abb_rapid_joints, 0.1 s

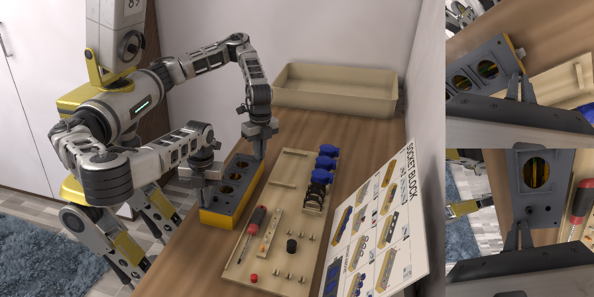R joints 104 40 -104 125 -84 80 -14, 341 -119 70, 0 0 -100, 99 12 0, 7. L joints 109 40 -113 108 -79 76 21, 423 157 70, 0 0 -100, 67 74 0, 8. Torso joints 318. Base. Camera 675 -836 707, -31 80 -51, 94 34 -4
T_ROB_R: MoveAbsJ [104.0,40.0,-103.7,124.5,-83.8,80.1,-14.3], vmax, fine, tool0;
T_ROB_R: g_MoveTo 7.2;
T_ROB_L: MoveAbsJ [109.0,40.1,-112.5,107.6,-79.0,76.1,21.3], vmax, fine, tool0;
T_ROB_L: g_MoveTo 7.6;
Set_torso [318.5];
Set_base [0.0,0.0,0.0];

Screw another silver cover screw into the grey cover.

T_ROB_R: MoveAbsJ [104.7,39.7,-104.7,124.5,-83.6,79.5,12.1], vmax, fine, tool0;
T_ROB_R: g_MoveTo 0.2;
T_ROB_L: MoveAbsJ [107.3,40.5,-110.6,107.5,-80.0,77.4,-6.2], vmax, fine, tool0;
T_ROB_L: g_MoveTo 0.0;
Set_torso [319.4];
Set_base [-0.1,0.0,0.0];
